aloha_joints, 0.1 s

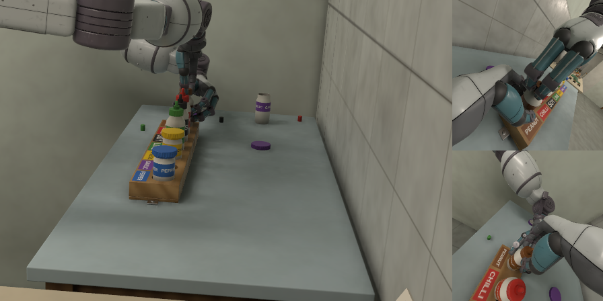R joints 110 -7 -92 77 95 -53 -16, 578 429 149, 0 -2 -100, -13 99 -2, 26, tips 21 35 153, 33 82 154, 9 82 153. L joints 35 74 -26 88 147 -62 -25, 580 433 82, -32 -82 -47, -93 36 0, 41, tips 20 -27 153, 33 -88 155, 9 -90 155. Torso joints 455. Base. Camera 1040 -1432 554, -17 94 -29, 98 20 7
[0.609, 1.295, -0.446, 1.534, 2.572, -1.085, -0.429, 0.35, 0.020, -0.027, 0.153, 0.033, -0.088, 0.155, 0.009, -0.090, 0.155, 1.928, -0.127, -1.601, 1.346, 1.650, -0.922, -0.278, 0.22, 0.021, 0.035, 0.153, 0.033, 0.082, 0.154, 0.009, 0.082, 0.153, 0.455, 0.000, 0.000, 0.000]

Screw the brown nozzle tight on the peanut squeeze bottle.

[0.609, 1.292, -0.449, 1.532, 2.569, -1.083, -0.430, 0.22, 0.023, -0.051, 0.148, 0.033, -0.077, 0.152, 0.008, -0.078, 0.152, 1.917, -0.101, -1.603, 1.450, 1.364, -0.907, 0.185, 0.09, 0.024, 0.059, 0.145, 0.032, 0.071, 0.151, 0.008, 0.071, 0.150, 0.456, 0.000, 0.000, 0.000]
